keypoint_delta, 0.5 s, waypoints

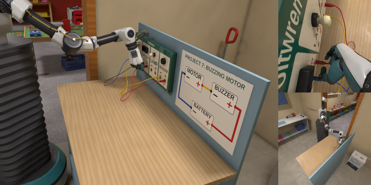R 45 487 1318, 34 75 57, 17 54 -82, 13, tips 16 27 106, 17 66 108, 7 43 71, -10 41 62, -22 40 56. Base. Camera 1464, 2 45 89, 100 -5 0

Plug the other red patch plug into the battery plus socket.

R426443467466510507464529470t498486507i497517507m500500503r500500503l501500503 B500500500
